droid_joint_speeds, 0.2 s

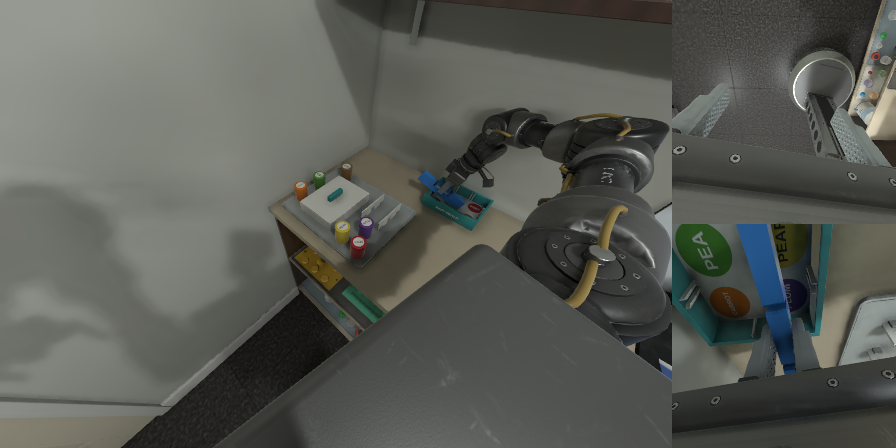R joints 84 85 -102 67 -56 14 59, 418 -736 77, 30 6 -95, -30 95 -4, 18. L joints 164 -14 128 139 28 38 148, 305 390 368, 0 0 -100, 0 -100 0, 110. Torso joints 792. Base. Head -34 50. Camera 114 -45 633, 53 -36 -77, -56 -83 0

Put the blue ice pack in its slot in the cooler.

[0.39, -0.24, -0.16, -0.40, -0.71, -0.13, -0.10, 0.89, -0.03, 0.01, 0.01, 0.02, 0.00, -0.05, 0.00, 0.00, 0.014, 0.000, 0.000, 0.00, 0.00, 0.00]
